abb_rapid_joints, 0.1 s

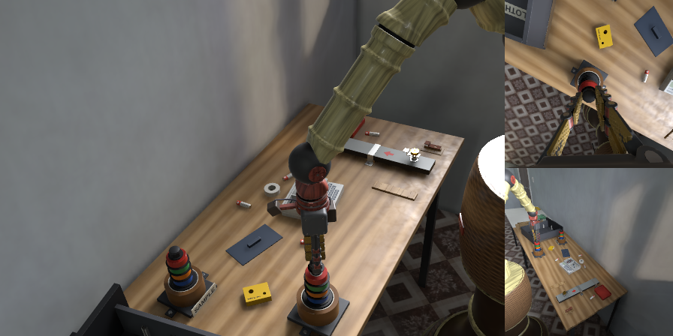R joints -25 34 7 101 0 38 -164, 566 255 193, -1 0 -100, 15 -99 0, 28. Torso joints 296. Base. Camera 489 1043 1082, 19 -77 -61, -98 -15 -11
MoveAbsJ [-25.3,33.8,6.9,101.4,0.2,37.9,-163.6], vmax, fine, tool0;
g_MoveTo 27.7;
Set_torso [295.6];
Set_base [0.0,0.0,0.0];

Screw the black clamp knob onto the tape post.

MoveAbsJ [-25.4,34.2,7.1,101.3,0.2,37.4,-163.5], vmax, fine, tool0;
g_MoveTo 19.9;
Set_base [0.2,0.1,0.0];
